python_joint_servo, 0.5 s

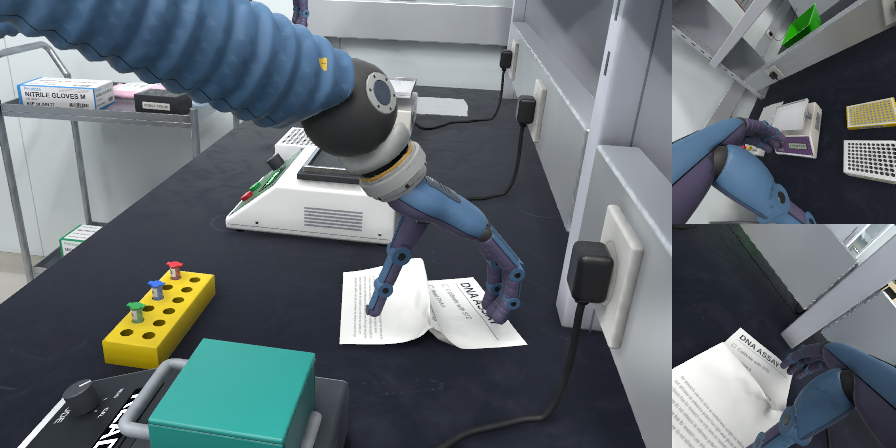R joints 1 119 -15 99 86 -35 52, 653 -775 34, 0 0 -100, 87 -50 0, 110, tips 15 -21 141, 23 104 143, 6 104 142, -11 105 138. L joints 104 13 -67 82 56 -98 60, 842 -83 244, 0 0 -100, -100 0 0, 116, tips 15 27 139, 23 -111 142, 6 -111 142, -10 -112 137. Torso joints 227. Camera 239 -1185 373, 52 75 -40, 83 -56 2
right.servo_j([0.011, 2.080, -0.260, 1.723, 1.500, -0.614, 0.905])
right.gripper.move(0.110)
right.move_thumb(0.015, -0.021, 0.141)
right.move_index(0.023, 0.104, 0.143)
right.move_middle(0.006, 0.104, 0.142)
right.move_ring(-0.011, 0.105, 0.138)
left.servo_j([1.807, 0.232, -1.168, 1.434, 0.983, -1.713, 1.047])
left.gripper.move(0.116)
left.move_thumb(0.015, 0.027, 0.139)
left.move_index(0.023, -0.111, 0.142)
left.move_middle(0.006, -0.111, 0.142)
left.move_ring(-0.010, -0.112, 0.137)
torso.move(0.227)

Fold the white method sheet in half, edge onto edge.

right.servo_j([0.014, 2.079, -0.266, 1.726, 1.487, -0.609, 0.926])
right.move_ring(-0.011, 0.104, 0.138)
